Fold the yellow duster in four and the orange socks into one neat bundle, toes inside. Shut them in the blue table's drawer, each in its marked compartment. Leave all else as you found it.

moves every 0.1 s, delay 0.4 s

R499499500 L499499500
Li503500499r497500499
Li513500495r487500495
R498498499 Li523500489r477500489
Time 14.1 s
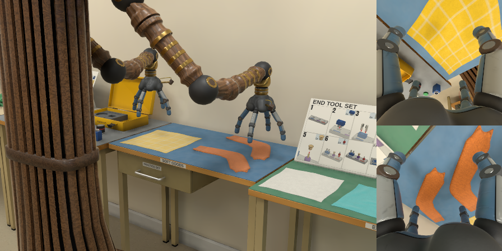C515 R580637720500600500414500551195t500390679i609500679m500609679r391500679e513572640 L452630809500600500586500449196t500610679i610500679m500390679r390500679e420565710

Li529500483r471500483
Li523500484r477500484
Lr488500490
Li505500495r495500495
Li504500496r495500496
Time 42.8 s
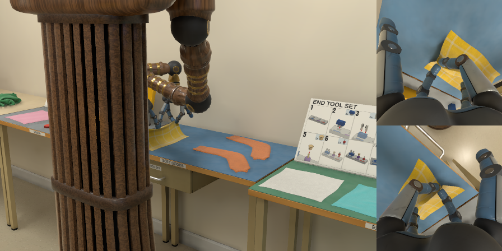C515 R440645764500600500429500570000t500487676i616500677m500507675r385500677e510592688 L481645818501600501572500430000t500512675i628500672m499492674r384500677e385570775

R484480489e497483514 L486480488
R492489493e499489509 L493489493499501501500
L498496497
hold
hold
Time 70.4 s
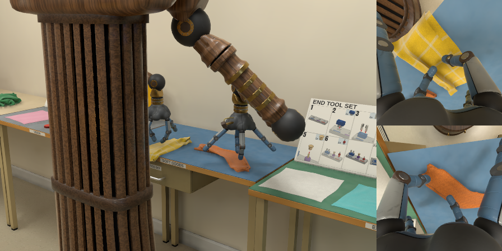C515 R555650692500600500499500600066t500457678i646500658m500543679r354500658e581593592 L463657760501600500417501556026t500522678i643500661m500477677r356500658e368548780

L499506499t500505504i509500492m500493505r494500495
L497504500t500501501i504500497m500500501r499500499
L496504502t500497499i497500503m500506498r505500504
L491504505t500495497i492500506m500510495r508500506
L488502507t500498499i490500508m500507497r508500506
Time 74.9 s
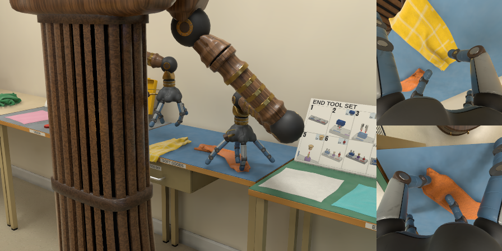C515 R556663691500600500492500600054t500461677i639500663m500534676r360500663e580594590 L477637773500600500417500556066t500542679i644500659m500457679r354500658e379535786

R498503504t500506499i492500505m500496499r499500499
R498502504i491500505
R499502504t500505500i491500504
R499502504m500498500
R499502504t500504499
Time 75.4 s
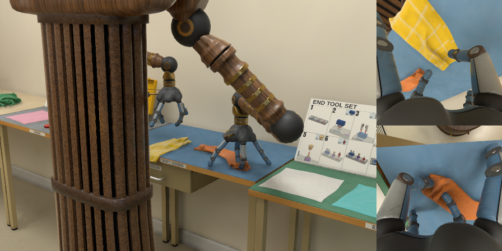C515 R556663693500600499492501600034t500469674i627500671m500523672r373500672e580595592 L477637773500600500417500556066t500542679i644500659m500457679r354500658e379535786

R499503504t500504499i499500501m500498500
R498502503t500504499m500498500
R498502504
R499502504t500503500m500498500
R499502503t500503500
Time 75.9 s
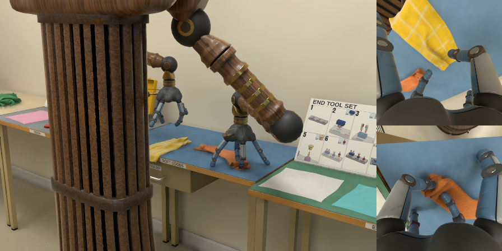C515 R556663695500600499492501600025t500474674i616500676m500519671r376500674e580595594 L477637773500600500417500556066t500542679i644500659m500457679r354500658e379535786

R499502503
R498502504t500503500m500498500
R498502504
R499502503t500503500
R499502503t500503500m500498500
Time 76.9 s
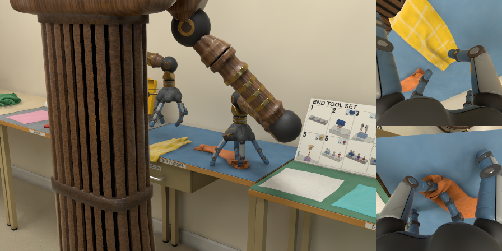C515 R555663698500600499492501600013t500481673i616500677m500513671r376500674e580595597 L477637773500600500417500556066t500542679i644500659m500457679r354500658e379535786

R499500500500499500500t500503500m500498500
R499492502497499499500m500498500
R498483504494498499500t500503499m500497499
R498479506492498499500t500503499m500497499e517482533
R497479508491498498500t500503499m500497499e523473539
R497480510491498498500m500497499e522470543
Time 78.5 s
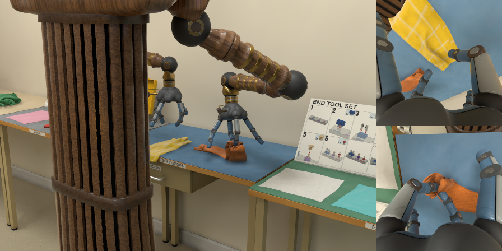C515 R552646712507594467484534593003t500486675i616500677m500508672r376500674e594568641 L477637774500600500417500556066t500542679i644500659m500457679r354500658e379535786

R496511513493498499500t500505497m500495497e481485538
R498513510493497499500t500506497m500495497e478496533
R498515508493497499500
R498518505492498498500
R499518503493498498500
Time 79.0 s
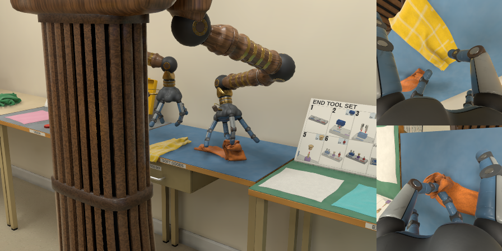C515 R549648722511587452482549585002t500486675i616500677m500508673r376500674e588556665 L477637774500600500417500556066t500542679i644500659m500457679r354500658e378535786

R499511501496498499500t500501499i508500496m500501500r490500494e484503514
Rt500491501i519500490m500513504r483500488e494495509
Rt500485503i523500486m500520506r485500489
Rt500486503i520500486m501519505r485500488
R500500498i511500491r491500492
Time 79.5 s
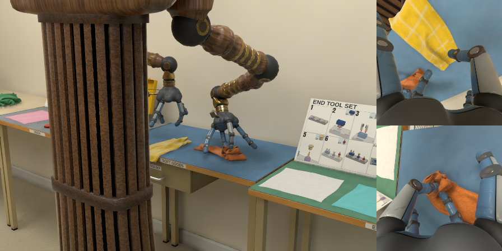C515 R548657725515579440480562576002t500486676i616500677m500508672r376500674e576558679 L477637774500600500417500556066t500542679i644500659m500457679r354500658e378535786

Ri509500493m500505501
hold
Rr496500496
hold
hold
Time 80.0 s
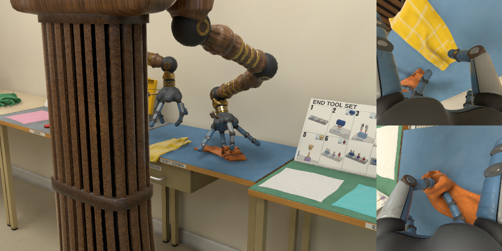C515 R548657725516579440479562576038t500471679i643500661m500529678r356500659e575556681 L477637773500600500417500556066t500542679i644500659m500457679r354500658e378535786

Rr497500497
Rr497500497
R501499498
Rr497500497
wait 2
Rr497500497
hold
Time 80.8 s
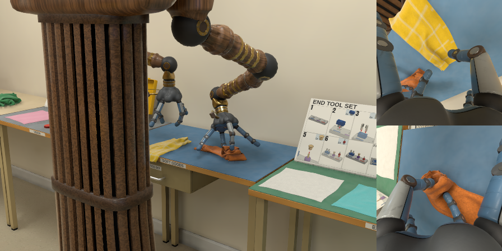C515 R548657725516579440479562576039t500471679i646500657m500529678r358500661e575557681 L477637774500600500417500556066t500542679i644500659m500457679r354500658e378535786

Rr497500497
R500499498503500501500r497500497
R500499496507500502500r497500497
R501499495511500503500
R502499494515501504500
R502498494518501505500e529495466
R502498494518500505500r494500495
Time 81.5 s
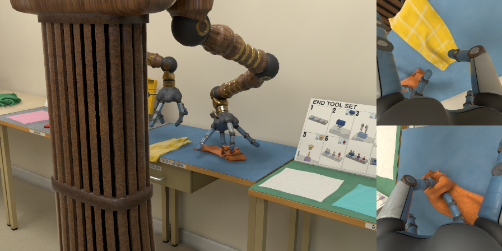C515 R548657725515581443479559578039t500471679i646500657m500529678r362500664e576556680 L477637774500600500417500556066t500542679i644500659m500457679r354500658e378535786

R502498494518500505500
R501499494518500506500
R501499495517500505500r495500496
R500499497515500504500r495500496
R496500504511500504500r495500496
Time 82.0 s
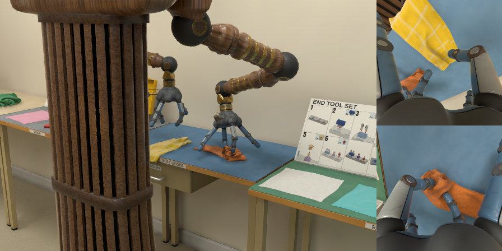C515 R549657723509595470475532592040t500470679i646500657m500530678r362500665e591554663 L477637773500600500417500556066t500542679i644500659m500457679r354500658e378535786

R492501512506500503500r496500496
R489501518503500501500
R487501521503500500500r497500497e492503517
R487501521503501500500r495500496e491502519
R487501520
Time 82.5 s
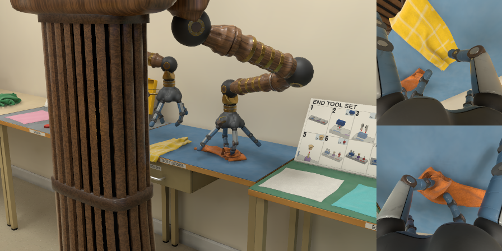C515 R547657725501600496474504596040t500470679i646500657m500530678r356500659e599557643 L477637773500600500417500556066t500542679i644500659m500457679r354500658e378535786

R486500520501500501500r498500498
R485500521
R487493517 L506501496
R491480511e497490514 L515504492500501500500
R497468505 L525507487
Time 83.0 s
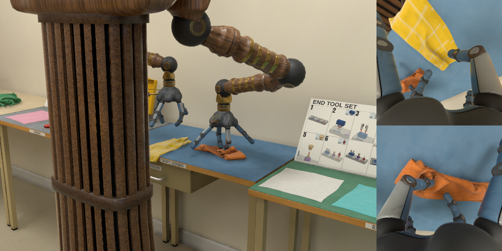C515 R540659737500600499475501597040t500470679i646500657m500530678r354500657e595559651 L477637774500600500417500556066t500542679i644500659m500457679r354500658e378535786

R501463499 L535509483500502500500
R507465489 L541511480
R515473475500502500500e517485479 L543512479501502500500e548515501
R522482463500503500500e521488466 L543512479501502499500e548513499
R526489457500504500500e521493457 L543512479501502499500e547513496
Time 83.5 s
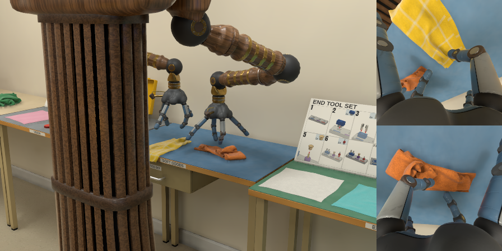C515 R536649744500600500475500597040t500470679i646500657m500530678r354500657e592556659 L485639770500600500418500557066t500542679i644500659m500457679r354500658e385538787

R527493454499504500500e519495453 L541512480500502499500e545514494
R528494453499503500500e516495453 L537510482500502499500
R528495454499503500500e515493450 L530508486
R527495453499504500500e512492449 L521506490501501499500
R524496453499504500500e509493449 L511503494
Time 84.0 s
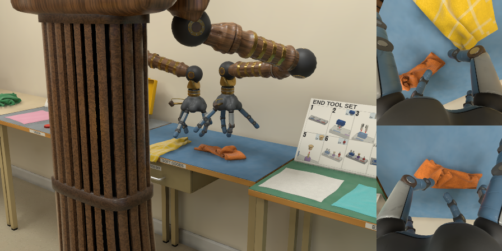C515 R546637728500600501479499598040t500470679i646500657m500530678r354500657e602549644 L509647759500600500420500560066t500542679i644500659m500457679r354500658e411546787

R521498452499504500500e506493448 L503500497
R518500451499503500500e503493448
R515502449499503500500e499494448
R513504449499503500500e496494448 L499500500
R511505449499502500500e494491449
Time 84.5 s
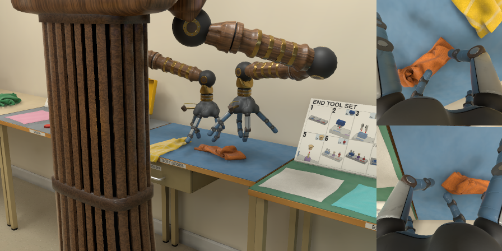C515 R561635702500600501486499599040t500470679i646500657m500530678r354500657e610545614 L522650753500600500421500562066t500542679i644500659m500457679r354500658e427550784

R509506448499502500500
R509506448499503500500
R509506450499503500500
R508505452499502500500
R506504460499502500500
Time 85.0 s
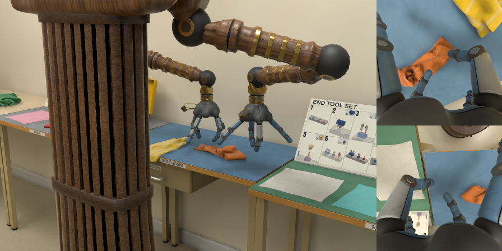C515 R569637673500600501491499600040t500470679i646500657m500530678r354500657e608541583 L522651753500600500421500562066t500542679i644500659m500457679r354500658e427550784

R505503471
R502501482
R500500493
hold
hold
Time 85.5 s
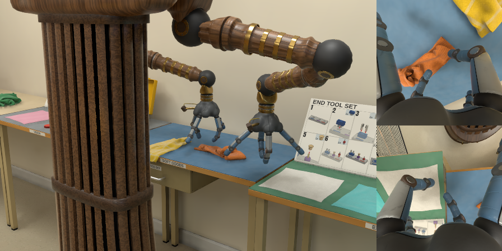C515 R574640648500600500495500600040t500470679i646500657m500530678r354500657e599535554 L522650753500600501421500562066t500542679i644500659m500457679r354500658e427550784

hold
hold
hold
R498498500 L498499500
R498498501
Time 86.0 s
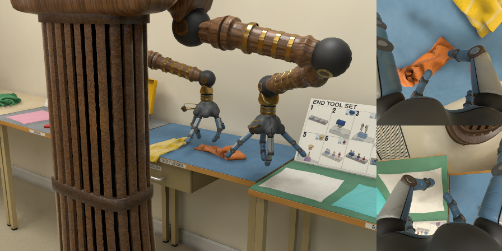C515 R575641645500600500495500600040t500470679i646500657m500530678r354500657e597534550 L522651753500600500421500562066t500542679i644500659m500457679r354500658e427550784

L498499500
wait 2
Rt500499500
Rt500488504i495500504m500512504r505500504
Rt500466508i484500512m500537508r516500512
Rt500443506i472500518m500560505r528500518
Rt500443499i470500517m500562498r530500517
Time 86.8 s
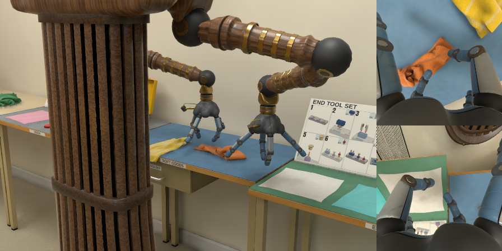C515 R574640645500600500495500600040t500470679i646500657m500530678r354500657e597534550 L522650753500600501421500562066t500542679i644500659m500457679r354500658e426550784

Rt500457492m500546492
Rt500476493r511500504
Rt500488496
hold
Ri499500500
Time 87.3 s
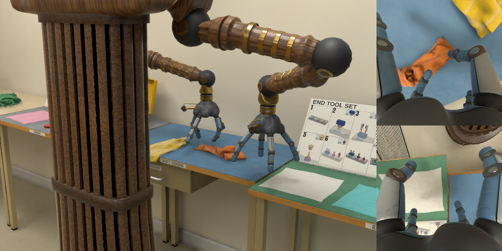C515 R574641645500600500495500600167t500407685i616500676m500594684r384500676e597534550 L522650753500600500421500562066t500542679i644500659m500457679r354500658e426550784

Rt500507500i496500500m500497500r503500500 L499501500
Rt500513500i491500500m500491500r509500500 L499510499
Rt500512500i488500500m500488500r512500500 L500520498
Rt500508500i488500500m500489500r512500500 L500521498
Rt500505500i489500500m500489500r512500500 L500517498500499500500
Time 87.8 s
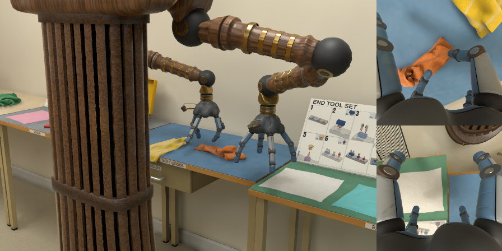C515 R574640645500600500495500600195t500390679i610500679m500609679r391500679e597534550 L522650753500600500421500562066t500542679i644500659m500457679r354500658e426550784

Rt500505500i489500500m500489500r512500500 L499513499
Rt500505500i488500500m500489500r512500500 L499510499
Rt500506500i488500500m500488500r512500500 L499509500
Rt500507500i488500500m500488500r512500500 L498508500
Rt500508500i488500500m500488500r512500500 L497507500
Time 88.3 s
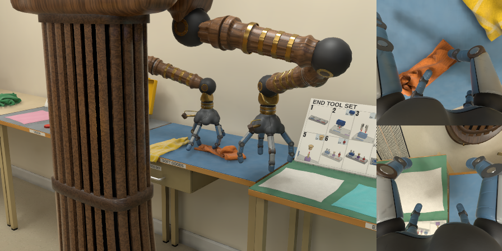C515 R574641645500600500495500600167t500406679i592500679m500592679r409500679e597534550 L523660752500600500421500561066t500542679i644500659m500457679r354500658e428555781

Rt500509500i488500500m500488500r512500500 Lt500498500i501500499m500501501r501500501
Rt500509500i488500500m500488500r512500500 Lt500495499i499500501m500506499r505500505
Rt500510500i488500500m500488500r512500500 L498507500t500492497i495500504m500511497r508500506
Rt500509500i488500500m500488500r512500500 L499507500t500489496i492500506m500515495r508500506
Rt500510500i488500500m500488500r512500500 L500506499t500490497i491500507m500514496r508500506
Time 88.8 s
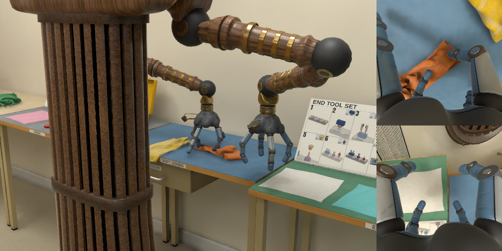C515 R574640645500600500496500600138t500417679i574500679m500574679r427500679e597534550 L523662752501600500421500561065t500543678i644500659m500458677r354500658e428557781

Rt500511500i488500500m500488500r512500500 L500505498i492500506r508500506
Rt500512500i488500500m500488500r512500500 L501504497t500495499i492500505m500507499r508500505
Rt500513500i488500500m500488500r512500500 L502503496t500495499i493500505m500505499r508500505
Rt500513500i488500500m500487500r512500500 L502503496t500495499i494500504m500505499r508500505
Rt500513500i487500500m500487500r513500500 L501503497t500495500i495500503r508500505
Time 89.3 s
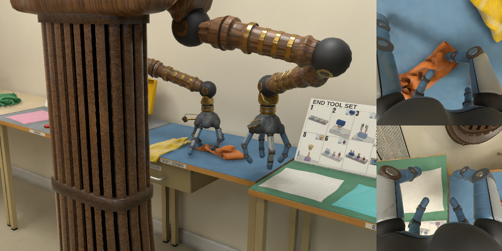C515 R574641645500600500495500600104t500432679i556500679m500556679r445500679e597534551 L523663752500600500421500561044t500534675i635500667m500470673r364500666e429558780

Rt500513500i488500500m500489500r507500500 L501502497t500496500i499500500m500503500r509500505e504500499
Rt500513500i494500500m500494500r506500500 L502502497t500496500i499500500m500503500
Rt500513500i496500500m500496500r504500500 L502503497t500496500i498500501m500503500
Rt500503498i494500498m500493498r507500498 L502502496t500496500i495500502m500502500r503500501
Rt500503500i499500500m500499500r502500500 L502502496t500495499m500502500
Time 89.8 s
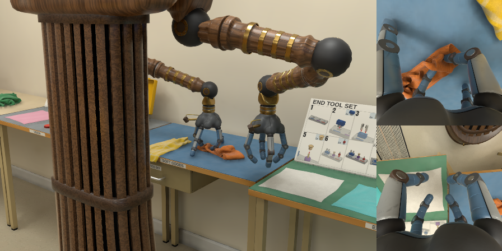C515 R574640645500600500495500600065t500453679i538500679m500537679r463500679e597534551 L524663751499600501421499561032t500529674i625500674m500477672r377500674e430558780

Rt500503500 L502503497i496500502m500502500r502500501
L502502497t500496499i495500502m500502500
Ri501500500m500501500r499500500 L502502496m500502500
L502502496t500497500
L502502496m500501500
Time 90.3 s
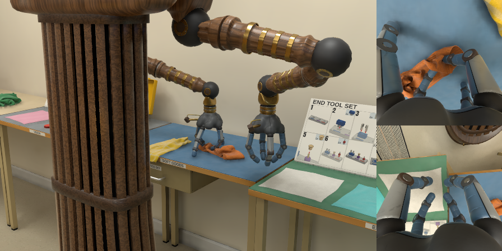C515 R574640645500600500495500600046t500465679i530500679m500530679r470500679e597534550 L526663750499600501421499561023t500524674i620500675m500482671r384500677e432558779

L503502496t500496500
L503502496m500501500
L503503496t500495499
L503503496t500495498m500502500
L503503495
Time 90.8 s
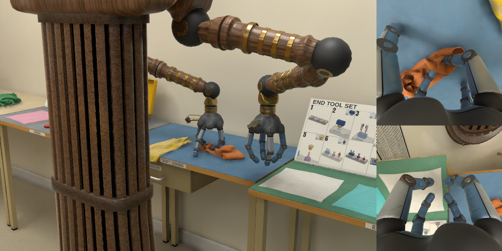C515 R574640645500600500495500600044t500468679i532500679m500532679r468500679e597534550 L527663750499600501421499561019t500523674i616500677m500485671r384501677e433558779

Lt500495498
Lm500501500
hold
Lt500496499
Lm500501500
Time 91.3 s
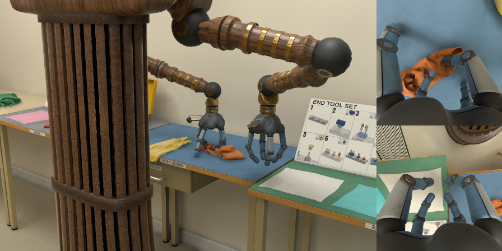C515 R574641645500600500495500600044t500468679i532500679m500532679r468500679e597534551 L528663749499600501421499561015t500521674i616500677m500487671r384500677e435558778

L501500497
L502492496502501502500t500496499
L502481496505502504500m500502500
L504475494506503505500t500498500e525481499
L505475492506503506500t500498500m500503500e529480497
L507476491506502507500t500497499e531482494
L508478489505502507500t500497499m500503499e533485491
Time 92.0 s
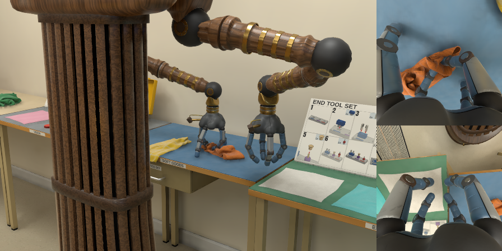C515 R574641645500600500496500600044t500468679i532500679m500532679r468500679e597534550 L529662748498600502421497561010t500517673i616500677m500488671r384500677e437558778

L510480487505502507500t500496499m500504499
L512482485506503507500
L512486484506503506500
L512489484506502506500t500495498m500505498
L513492484506502506500
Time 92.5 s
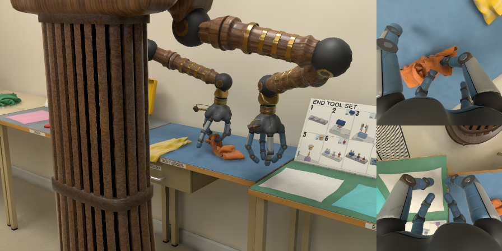C515 R574640645500600500495500600044t500468679i532500679m500532679r468500679e597534550 L532649744487598513425482564007t500515674i616500677m500489672r384500677e451548776

L513496484507503506500
L512500484507503507500t500495497m500505497
L511503485506502506500t500494497e533500471
L510507487506502506500
R498500500 L509510489506503506500
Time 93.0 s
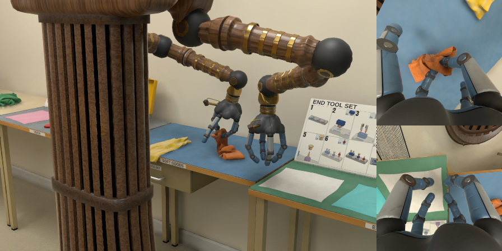C515 R574640645500600500495500600044t500468679i532500679m500532679r468500679e597534551 L539642736476594525431466564005t500514675i616500677m500490673r384500677e469543767

L507514489506503506500
L505516491506502505500m500505497
L503519494506502505500
L502519497506503505500
L501511498504502503500t500499499i507500497m500499500r492500496
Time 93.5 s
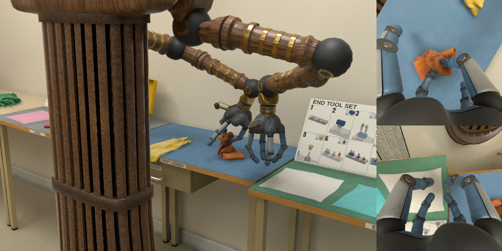C515 R574641645500600500496500600044t500468679i532500679m500532679r468500679e597534551 L546645728466587537440450562005t500514675i616500677m500490672r384500677e486545752

L499503499t500508502i520500489m500488504r480500488
Lt500515503i522500486m500481506r480500488
Lt500514503i522500484m500482505r484500489
Lm500490503r486500489
hold
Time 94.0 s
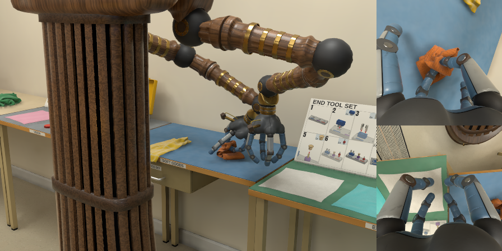C515 R574641645500600500495500600044t500468679i532500679m500532679r468500679e597534551 L548654726459578546448438559005t500514676i617500676m500490673r383500677e494551737

R499499499
hold
hold
hold
hold
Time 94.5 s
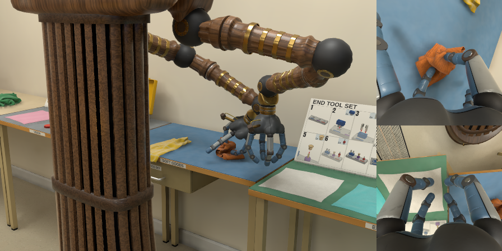C515 R574641645500600500495500600044t500468679i532500679m500532679r468500679e597534551 L548654726459579547448438559040t500530679i645500658m500471679r356500659e494551738

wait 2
L498500500496500497500
L497500501493500494500e487495520
L495500504490500491500
L495500504487500489500
L495500504486500488500
L495500504486500488500
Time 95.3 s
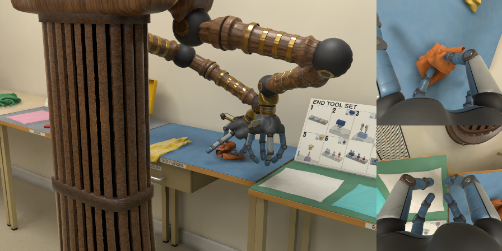C515 R574641645500600500495500600044t500468679i532500679m500532679r468500679e597534551 L548654726461580545447441560040t500530679i646500658m500471679r354500658e493551739

L495501503486500488500e463504531
L496501503486500488500e463505528
L497501503487500489500e464509523
L498501501488499490500
L504501493492499493500
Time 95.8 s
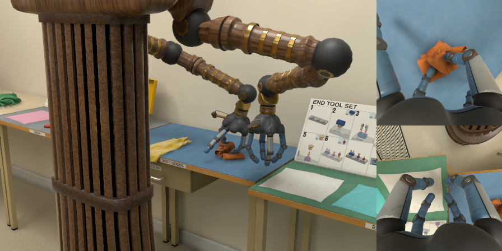C515 R574641645500600500495500600044t500468679i532500679m500532679r468500679e597534551 L547655727479594525438467571040t500530679i646500657m500470679r354500658e477550758

L511502486496500496500t500499500
L515502482497500498500e512504490
L515501481498500498500e514503489
L515501481e515505487
L514502482499500499500e516504486
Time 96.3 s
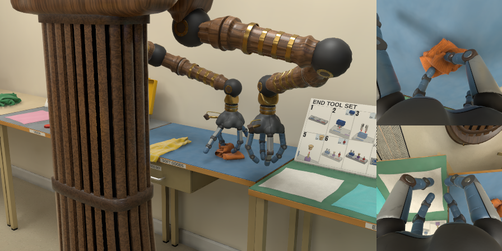C515 R574640645500600500495500600044t500468679i532500679m500532679r468500679e597534550 L547656726497600504434495575040t500530679i646500657m500470679r354500658e461554769

L515502481e518503485
L515500481e518502485
L512491484500500499500e515498489
L509480488e511492494
L504470493e506487501
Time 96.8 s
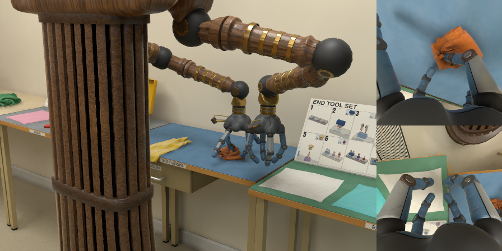C515 R574641645500600500495500600044t500468679i532500679m500532679r468500679e597534551 L556657716499600500434499575039t500529679i646500657m500470679r354500658e468556762

L499465499t500501500e502484506
L492467510500496500500e492485513
L484473518500493500500e484489517
L475482528499489500500e474494522
L468489536499486501500e466497525
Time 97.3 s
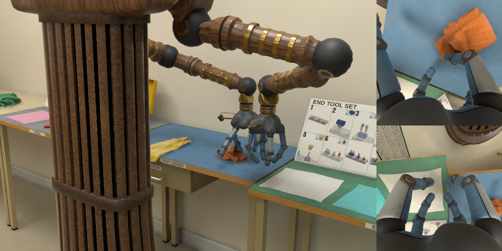C515 R574641645500600500495500600044t500468679i532500679m500532679r468500679e597534551 L563650708500600500434500575039t500529679i646500657m500470679r354500658e475553759

L465492540500485501500e462499524
L465492539500485500500e461498522
L466492539500485500500e461497520
L466493539500485501500e462498517
L466492539500485501500e461498515
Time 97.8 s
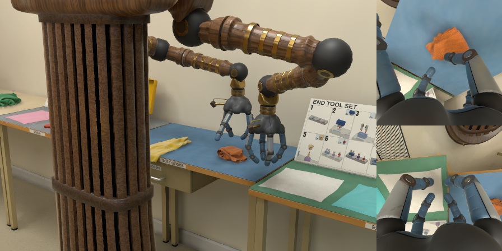C515 R574641645500600500495500600044t500468679i532500679m500532679r468500679e597534551 L553637720501600500423500563040t500530679i646500657m500470679r354500658e463548770

L466492539500485501500e462497513
L469493536500487501500e464497511
L472494532500488501500e469497508
L479495523500491500500e477497505
L486496515500494500500
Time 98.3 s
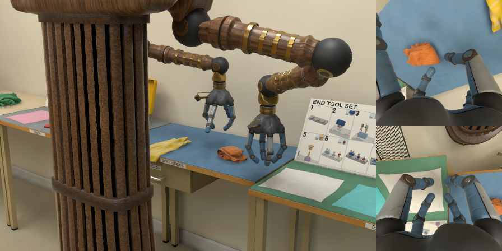C515 R574641645500600500496500600044t500468679i532500679m500532679r468500679e597534550 L535633742501600500408501538040t500530679i646500657m500470679r354500658e438546782

L493498507
hold
hold
hold
Lm500499500
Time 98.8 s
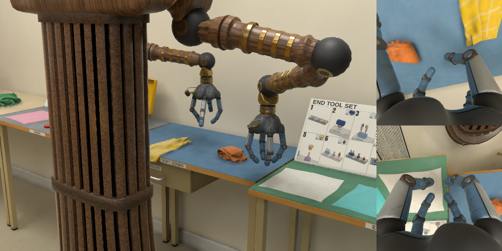C515 R574641645500600500496500600044t500468679i532500679m500532679r468500679e597534550 L522630758501600500402501519040t500530679i646500657m500470679r354500658e422545786

Lt500511504i495500504m500488504r505500504
Lt500534507i484500512m500463507r516500512
Lt500556506i472500518m500443505r528500518
Lt500562497i470500517m500440498r530500517
Lt500542493m500453492
